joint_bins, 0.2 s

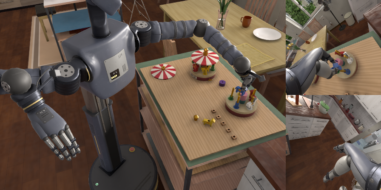R joints 67 124 -36 132 112 -71 20, 305 -408 1329, 0 0 -100, 100 0 0, 96, tips 15 -12 123, 21 106 124, 4 106 125, -13 107 122, -28 104 102. L joints 81 59 -91 85 51 -94 104, 563 480 1070, -7 1 -100, -22 -98 0, 5, tips 15 -32 124, 16 -59 125, 7 -45 63, -11 -42 56, -22 -42 51. Torso joints 847. Base. Camera 796 -569 1903, -51 54 -67, 76 65 -5

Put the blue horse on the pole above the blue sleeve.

128 128 128 128 128 128 128 255 128 128 128 128 128 128 128 128 128 128 128 128 128 128 128 123 118 130 114 130 121 145 0 128 128 128 128 128 128 128 128 128 128 128 128 128 128 128 128 128 128 128
